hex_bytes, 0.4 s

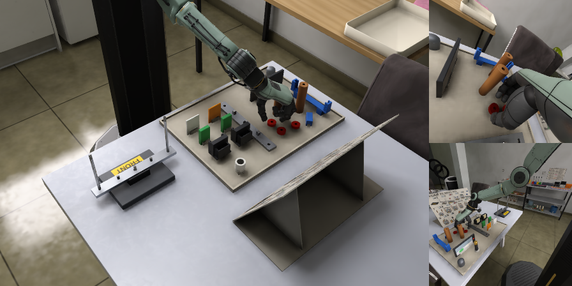R 197 969 1079, -1 100 0, 99 1 15, 37, tips 19 28 149, 31 84 150, 8 84 150, -14 48 80. Base. Camera 1778, 0 71 70, 100 -1 0

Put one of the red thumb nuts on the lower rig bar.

8107F68B68018017E3ADB800800800800800800800800800800800800800800800
